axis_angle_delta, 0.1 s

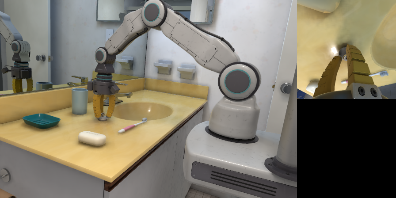R 561 -64 756, 0 0 -100, -20 -98 0, 29. Camera 71 683 1022, 36 -91 -20, -92 -38 9

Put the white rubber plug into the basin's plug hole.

position: 0.0 0.0 0.0; gripper: 0.0
